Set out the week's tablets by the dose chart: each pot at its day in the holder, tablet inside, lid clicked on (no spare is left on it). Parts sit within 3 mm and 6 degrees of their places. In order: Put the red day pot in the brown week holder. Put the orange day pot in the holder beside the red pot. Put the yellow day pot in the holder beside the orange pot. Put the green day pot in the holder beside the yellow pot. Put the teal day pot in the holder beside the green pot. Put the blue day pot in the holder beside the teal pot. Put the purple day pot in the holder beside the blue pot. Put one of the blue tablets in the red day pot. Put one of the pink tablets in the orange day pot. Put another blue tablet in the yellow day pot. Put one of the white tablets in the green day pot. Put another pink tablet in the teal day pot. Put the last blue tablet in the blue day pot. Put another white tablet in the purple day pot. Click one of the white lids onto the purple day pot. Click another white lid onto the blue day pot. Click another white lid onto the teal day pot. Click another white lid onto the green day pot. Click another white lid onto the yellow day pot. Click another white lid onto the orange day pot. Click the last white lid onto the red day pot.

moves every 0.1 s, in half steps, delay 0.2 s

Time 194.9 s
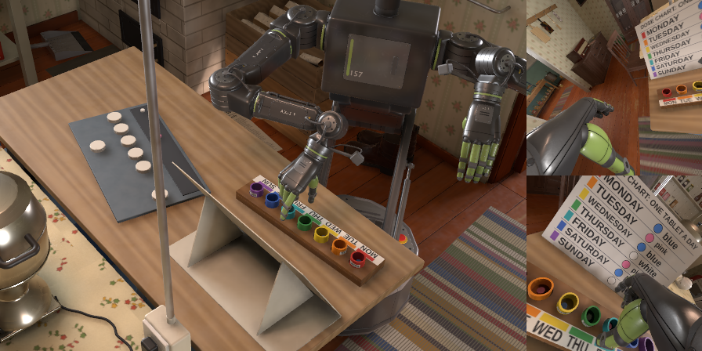C542 R535792543497600498427496432057t515498624i515596625m506544574r490540566l479539560e493746601 L622742539500600500527500596096t515512623i521394624m504394625r487393622l472396602e695731578

R564496427498496500500
R555496438
R541496451498498500500
R527498466
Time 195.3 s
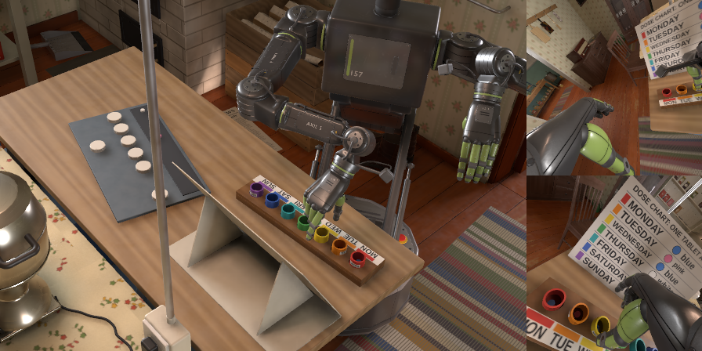C542 R549790528497600498429497430057t515498624i515596625m506544574r490540566l479539560e510745592 L622742539500600500527500596096t515512623i521394624m504394625r487393622l472396602e695731577

R516500479
R507502489
R503502495500500500500
hold
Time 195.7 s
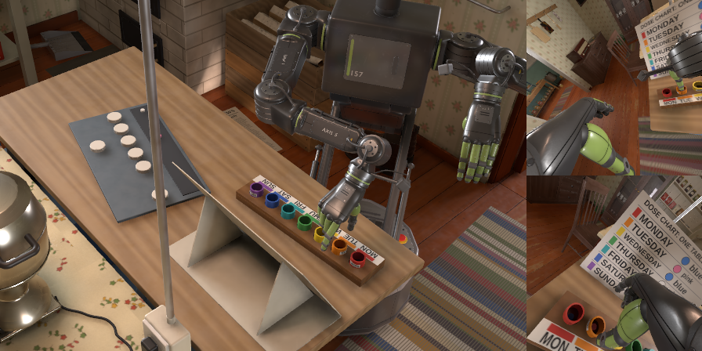C542 R554790522497600498429496429057t515498624i515596625m506544574r490540566l479539560e516745591 L622742539500600500527500596096t515512623i521394624m504394625r487393622l472396602e695731577

hold
hold
hold
R501504496
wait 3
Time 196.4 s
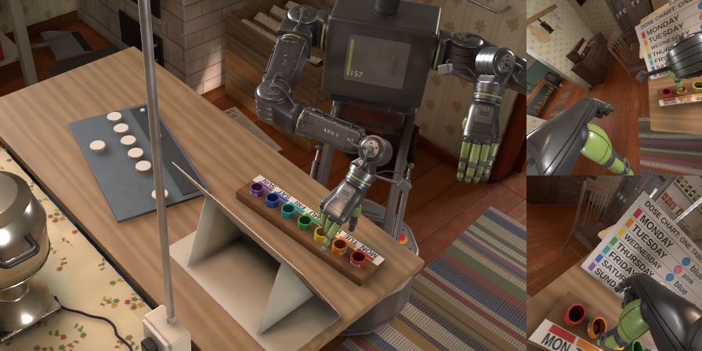C542 R554790522497600498429496430057t515498624i515596625m506544574r490540566l479539560e516745591 L622742539500600500527500596096t515512623i521394624m504394625r487393622l472396602e695731577

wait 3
R538508505
R575514513e544504490
R591518517e556504489
R585520515e555508493
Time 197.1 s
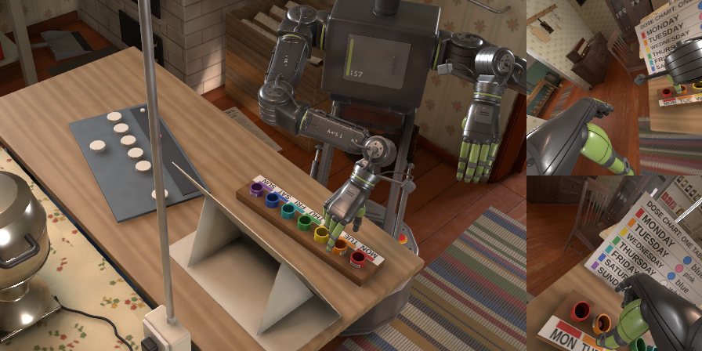C542 R562792523498600498429497429057t515498624i515596625m506544574r490540566l479539560e522746589 L621742539500600500527500596096t515512623i521394624m504394625r487393622l472396602e695731577

R565524512e544514497
R542522506e525510500
R520518501
R507516498
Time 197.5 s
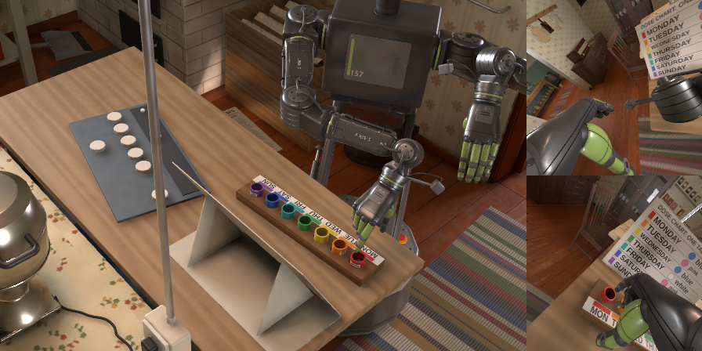C542 R576796527497600498429496430057t515498624i515596625m506544574r490540566l479539560e533748588 L622742539500600500527500596096t515512623i521394624m504394625r487393622l472396602e695731577

R501520496
R501526496
R502528499
R502526499
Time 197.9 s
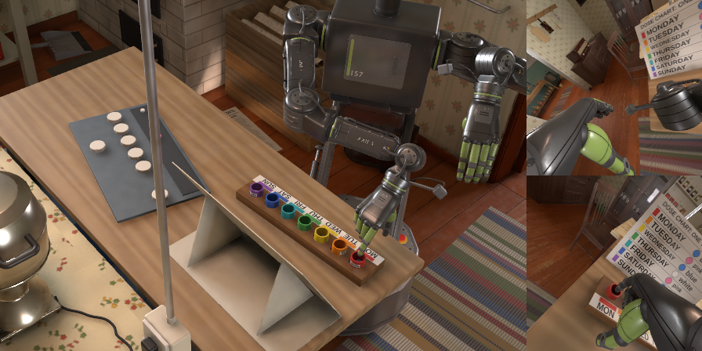C542 R577800527497600498429496430057t515498624i515596625m506544574r490540566l479539560e534750589 L622742539500600500527500596096t515512623i521394624m504394625r487393622l472396602e695731577

R501520496
R501514496
hold
hold
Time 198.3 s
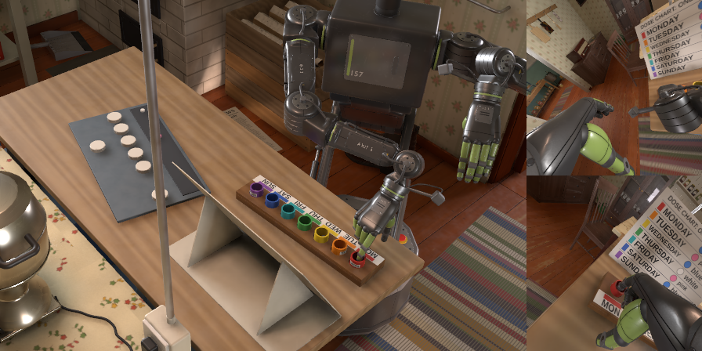C542 R577804527497600498429496430057t515498624i515596625m506544574r490540566l479539560e534752589 L622742539500600500527500596096t515512623i521394624m504394625r487393622l472396602e695731577

hold
hold
R501504496
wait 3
R499502496
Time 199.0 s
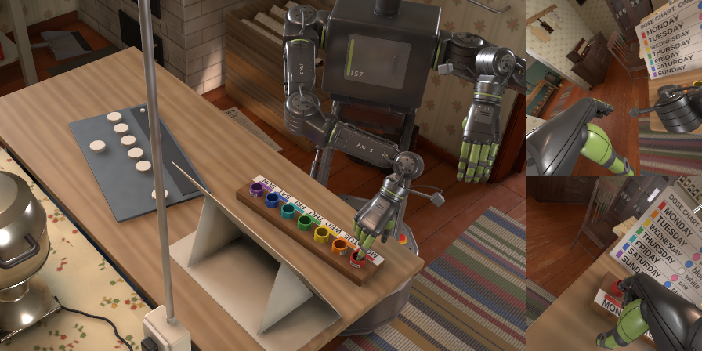C542 R577804527497600498429496430057t515498624i515596625m506544574r490540566l479539560e534752589 L622742539500600500527500596096t515512623i521394624m504394625r487393622l472396602e695731577

R497502495
R496502493
R498502493
hold
R501502496
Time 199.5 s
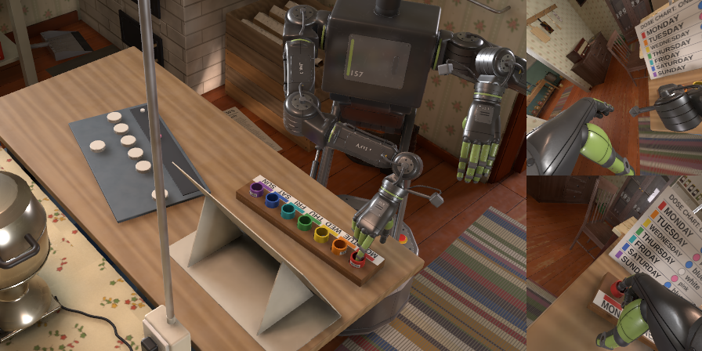C542 R576804526497600498429496429057t515498624i515596625m506544574r490540566l479539560e534752589 L622742539500600500527500596096t515512623i521394624m504394625r487393622l472396602e695731577

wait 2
R501500496
R501496496i501501500
R500492498
R502486499
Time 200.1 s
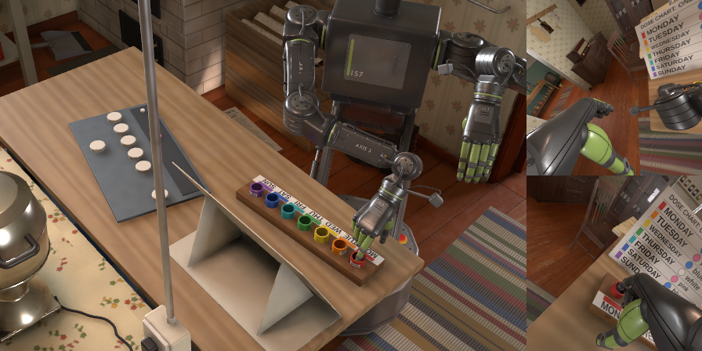C542 R575804526497600498429496430057t515498624i515596625m506544574r490540566l479539560e533752589 L622742539500600500527500596096t515512623i521394624m504394625r487393622l472396602e695731577

R503476497i499500500
R501468496
R487464495
R469464492
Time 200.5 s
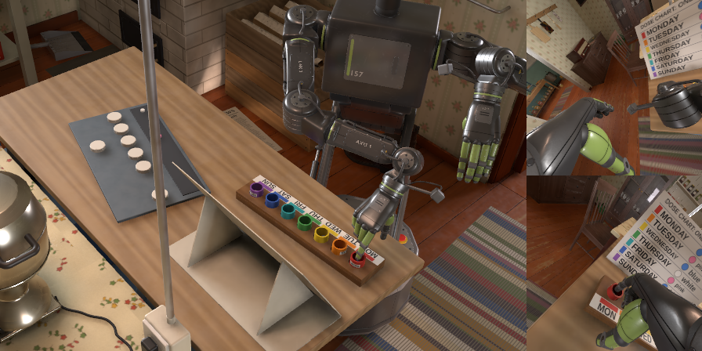C542 R575799526497600498429496429057t515498624i515596625m506544574r490540566l479539560e533750589 L622742539500600500527500596096t515512623i521394624m504394625r487393622l472396602e695731577

R450470487e448474501
R434478485
R434484485
R446488486
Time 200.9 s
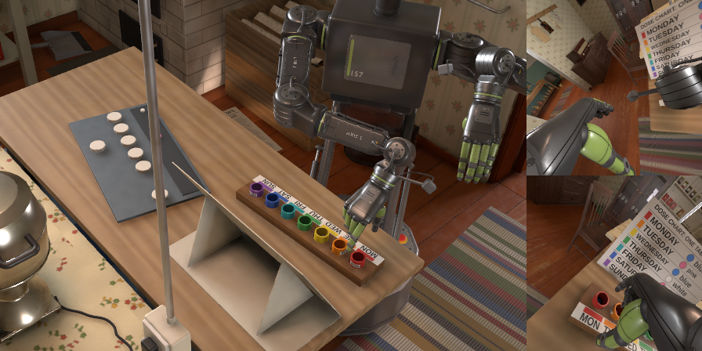C542 R565792524497600497429496430057t515498624i515596625m506544574r490540566l479539560e524745589 L622742539500600500527500596096t515512623i521394624m504394625r487393622l472396602e695731577

R461492490
R477496492
R489498495
hold
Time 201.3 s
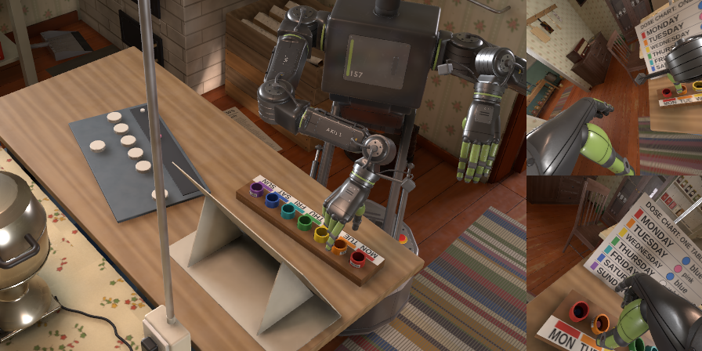C542 R555790522497600498429496429057t515498624i515596625m506544574r490540566l479539560e517744590 L622742539500600500527500596096t515512623i521394624m504394625r487393622l472396602e695731577

hold
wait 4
R492502506
R483502516
R470502528
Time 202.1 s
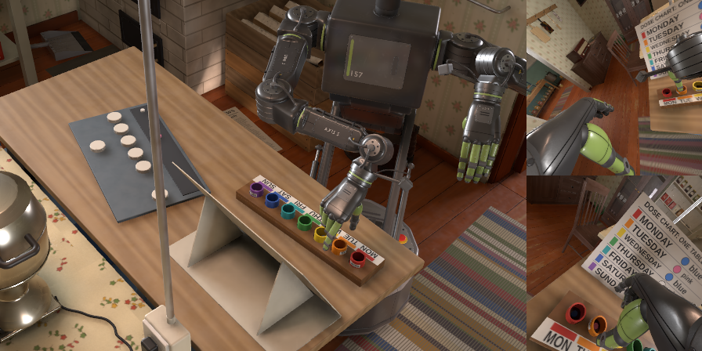C542 R555789522497600498429496429057t515498624i515596625m506544574r490540566l479539560e515744591 L622742539500600500527500596096t515512623i521394624m504394625r487393622l472396602e695731577

R462504538500500500500
R451504545e429498529
R448502553
R451500547
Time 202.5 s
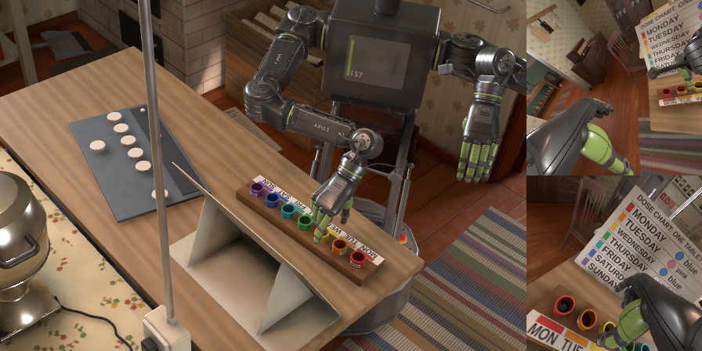C542 R547790530497600497429496429057t515498624i515596625m506544574r490540566l479539560e504745595 L622742539500600500527500596096t515512623i521394624m504394625r487393622l472396602e695731577

R459504539
R470502528
R483502516
R494502507
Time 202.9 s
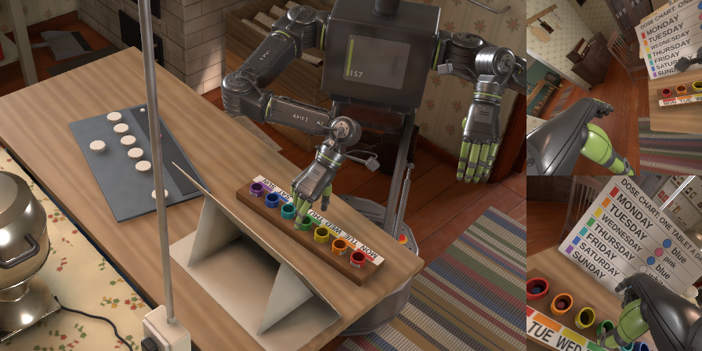C542 R537790540497600497429496429057t515498624i515596625m506544574r490540566l479539560e492746602 L622742539500600500527500596096t515512623i521394624m504394625r487393622l472396602e695731578

R498502500
hold
hold
hold
hold
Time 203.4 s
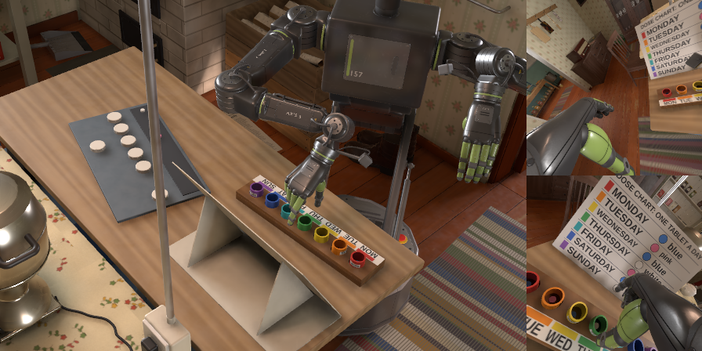C542 R535790542497600497429496429057t515498624i515596625m506544574r490540566l479539560e491746602 L622742539500600500527500596096t515512623i521394624m504394625r487393622l472396602e695731578

hold
R536506503
R572514510e539504475
R588522512e549490469
R582524510e551478470
R560524507e538482479
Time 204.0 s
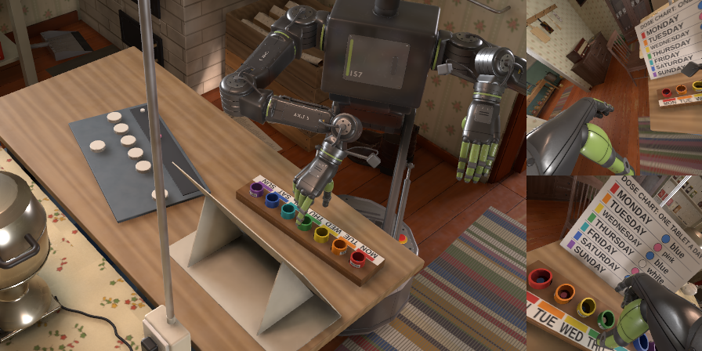C542 R545792544497600497429496429057t515498624i515596625m506544574r490540566l479539560e499746597 L622742539500600500527500596096t515512623i521394624m504394625r487393622l472396602e695731578

R538524503500500500500e526496488
R518518501
R506516500
R502520499
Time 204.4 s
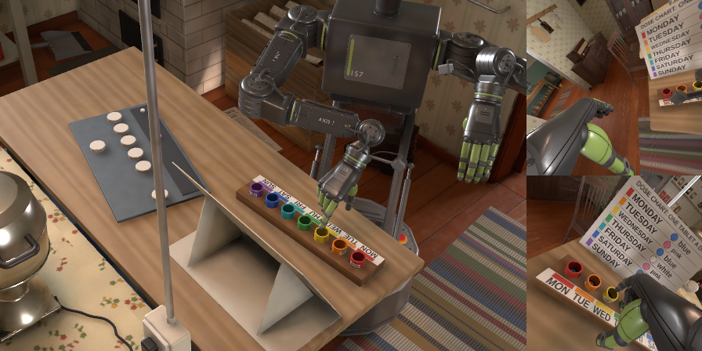C542 R557797546497600497429496430057t515498624i515596625m506544574r490540566l479539560e507744594 L622742539500600500527500596096t515512623i521394624m504394625r487393622l472396602e695731577

R503526497
R501528496
R500526498
R500518498
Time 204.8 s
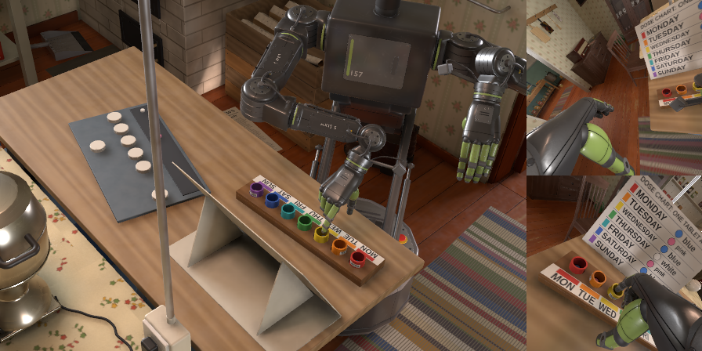C542 R557801546497600497429496430057t515498624i515596625m506544574r490540566l479539560e507747594 L622742539500600500527500596096t515512623i521394624m504394625r487393622l472396602e695731577

R500512498
hold
R501504496
hold
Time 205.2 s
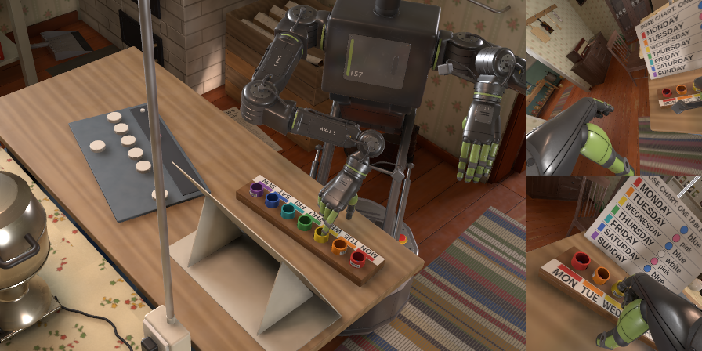C542 R557804546497600497429496430057t515498624i515596625m506544574r490540566l479539560e507749594 L622742539500600500527500596096t515512623i521394624m504394625r487393622l472396602e695731577

Ri501499500
hold
R499502498
R497502497
R495502497
R495502497
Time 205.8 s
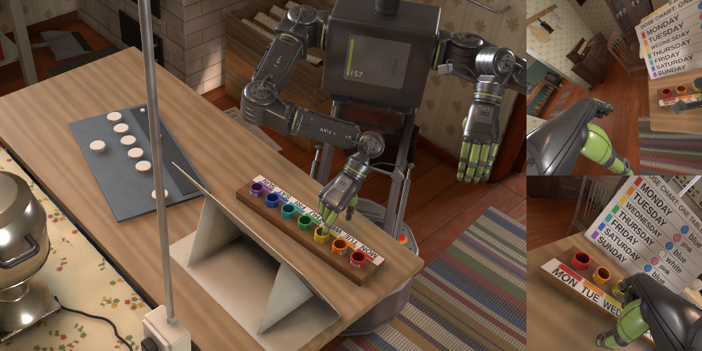C542 R556805545497600497429496430057t515498624i515596625m506544574r490540566l479539560e507749594 L622742539500600500527500596096t515512623i521394624m504394625r487393622l472396602e695731577

R497502497
hold
Ri499500500
hold
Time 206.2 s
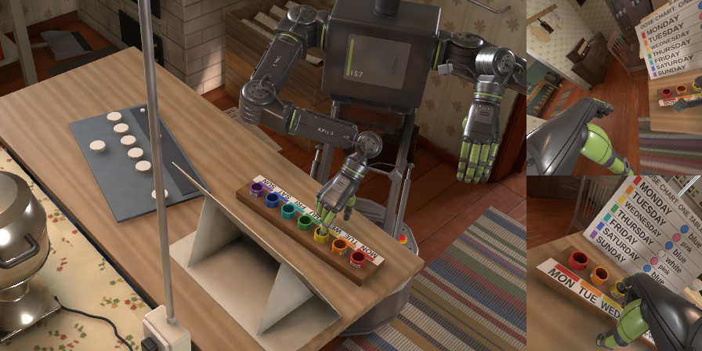C542 R555805545497600497429496430057t515498624i515596625m506544574r490540566l479539560e506749595 L622742539500600500527500596096t515512623i521394624m504394625r487393622l472396602e695731577

hold
R501498496
R501494496
R500490498
R502486499
R502478499
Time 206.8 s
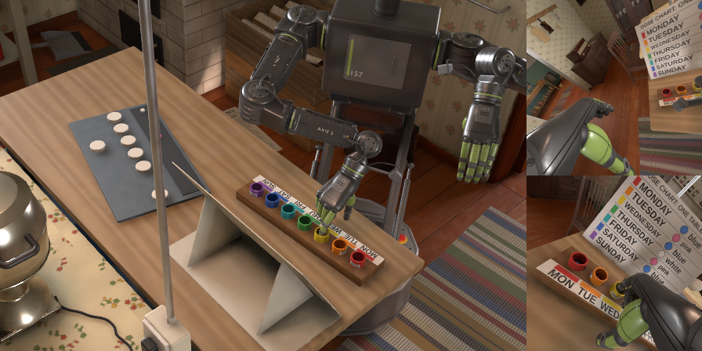C542 R555804545497600497429496430057t515498624i515596625m506544574r490540566l479539560e506748595 L622742539500600500527500596096t515512623i521394624m504394625r487393622l472396602e695731577

R499468496e489476501
R487462495e483470504
R471464493
R449470489
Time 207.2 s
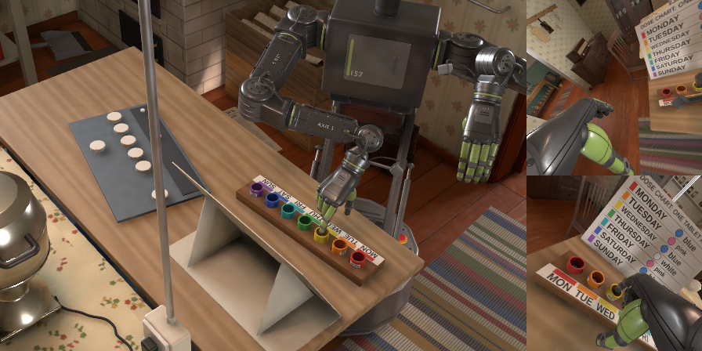C542 R555797545497600497429496430057t515498624i515596625m506544574r490540566l479539560e504744595 L622742539500600500527500596096t515512623i521394624m504394625r487393622l472396602e695731577

R436476486
R436482486
R445488488
R461492490
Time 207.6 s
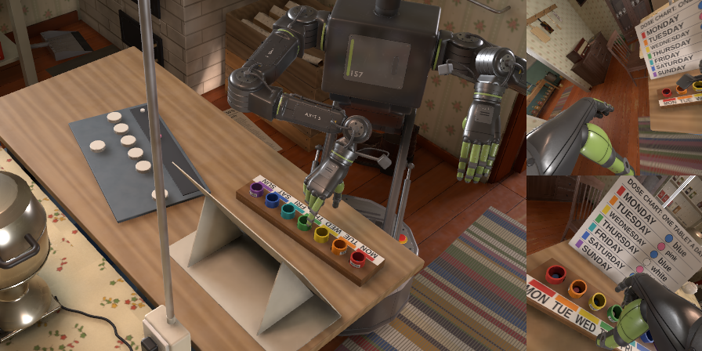C542 R543791543497600497429496430057t515498624i515596625m506544574r490540566l479539560e495740599 L622742539500600500527500596096t515512623i521394624m504394625r487393622l472396602e695731577

R475496492
R489498495
hold
hold
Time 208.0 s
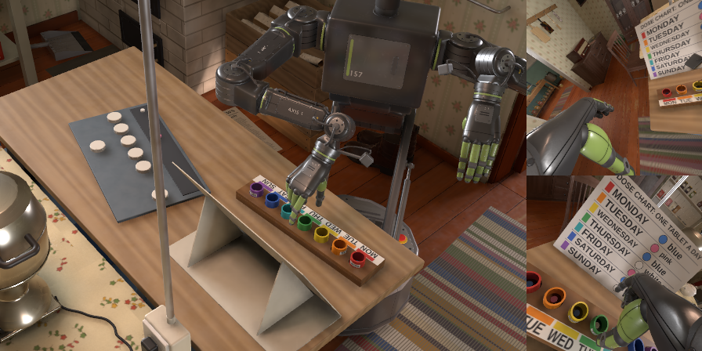C542 R535789542497600497429496430057t515498624i515596625m506544574r490540566l479539560e491740602 L622742539500600500527500596096t515512623i521394624m504394625r487393622l472396602e695731578

hold
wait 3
R492502506e483490512
R482502516
R470500528
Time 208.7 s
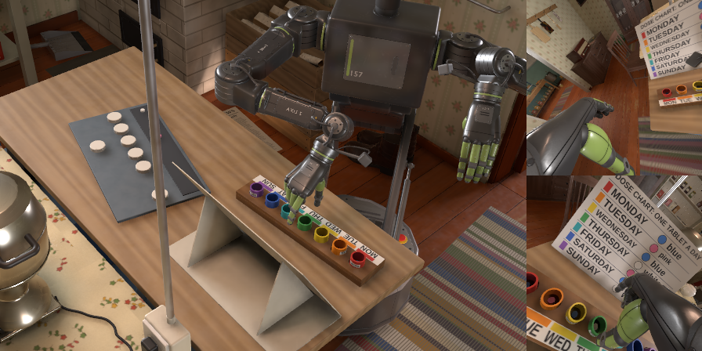C542 R535789542497600497429496429057t515498624i515596625m506544574r490540566l479539560e490739603 L622742539500600500527500596096t515512623i521394624m504394625r487393622l472396602e695731577

R462502538502500500500
R451502545
R446502550
R451502547
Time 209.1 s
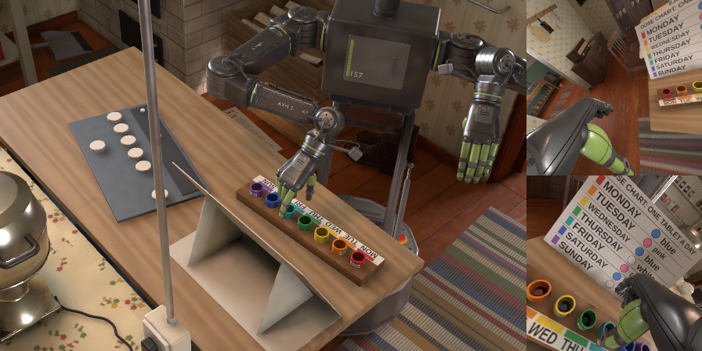C542 R527789550497600497429496429057t515498624i515596625m506544574r490540566l479539560e481739610 L622742539500600500527500596096t515512623i521394624m504394625r487393622l472396602e695731577

R461502540
R472502528502500499500
R482502516e478492531
R492500506
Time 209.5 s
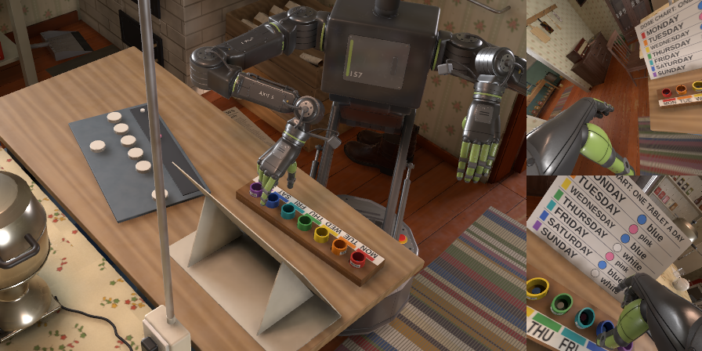C542 R517790560497600497429496429057t515498624i515596625m506544574r490540566l479539560e472739620 L622742539500600500527500596096t515512623i521394624m504394625r487393622l472396602e695731577

hold
hold
hold
hold
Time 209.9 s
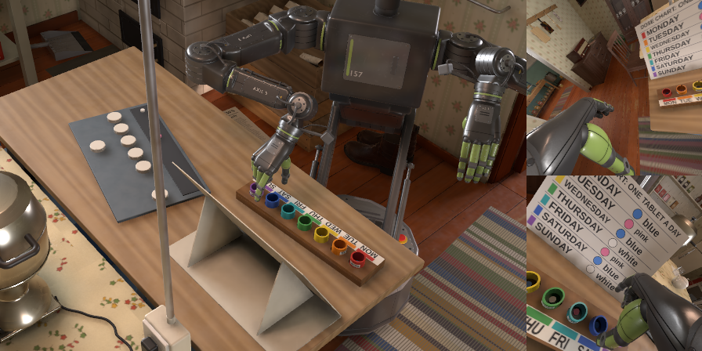C542 R515789562498600498429497429057t515498624i515596625m506544574r490540566l479539560e471738622 L622742539500600500527500596096t515512623i521394624m504394625r487393622l472396602e695731578

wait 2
R532508502
R566516506
R579522507
R574524508
R556526506e528512470
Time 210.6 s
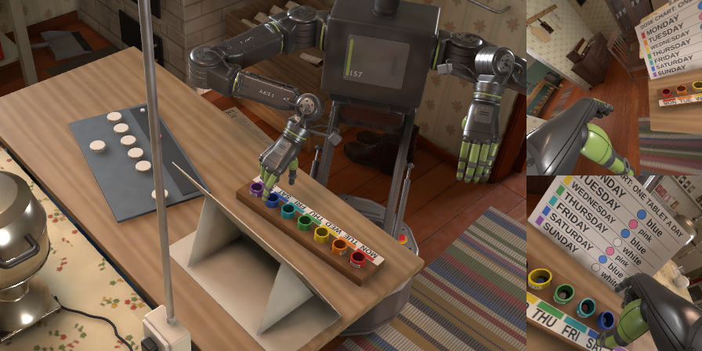C542 R524792563498600498429497429057t515498624i515596625m506544574r490540566l479539560e477741614 L622742539500600500527500596096t515512623i521394624m504394625r487393622l472396602e695731578

R536524503e517498482
R518518501e511490490
R507514498e502490499
R501520496e497498503
